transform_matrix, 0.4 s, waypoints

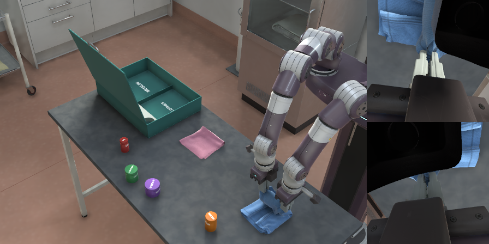R 481 -56 86, -9 5 -99, 100 0 -9, 8. L 487 55 87, -8 -6 -100, -100 0 8, 7. Base. Camera 1359 552 1317, -47 -58 -66, -77 63 0
right matrix: 0.009 0.996 -0.090 0.481 0.999 -0.004 0.050 -0.056 0.049 -0.090 -0.995 0.086; gripper: 0.008
left matrix: 0.004 -0.997 -0.079 0.487 -0.998 0.001 -0.056 0.055 0.056 0.079 -0.995 0.087; gripper: 0.007
base: 0.000 0.000 0.000

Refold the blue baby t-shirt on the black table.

right matrix: 0.009 0.994 -0.107 0.484 0.999 -0.004 0.048 -0.056 0.047 -0.107 -0.993 0.083
left matrix: 0.005 -0.995 -0.096 0.490 -0.998 0.001 -0.058 0.055 0.058 0.097 -0.994 0.085
